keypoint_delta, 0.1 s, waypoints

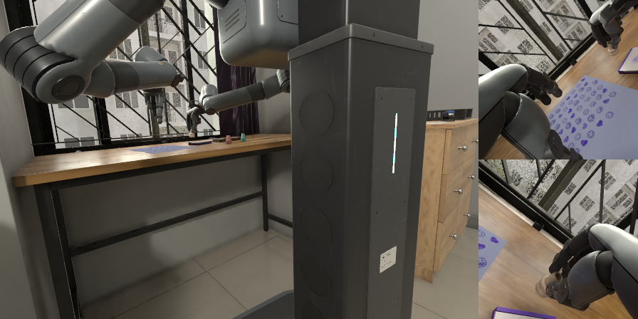R -234 22 1141, -20 95 25, -58 -32 75, 7, tips 17 36 123, 25 63 124, 6 58 124, -13 40 61. L -302 -41 870, -13 95 29, 37 31 -88, 80, tips 17 2 123, 28 -95 125, 6 -95 124, -13 -41 67. Base. Camera 854, -1 16 99, 100 5 0

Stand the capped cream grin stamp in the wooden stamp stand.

R560491535498497505506502494t502513496i499493498m500495498r500501496 L501500501501501497498497504t500501500i500500500m500500500r500500499 B500500500
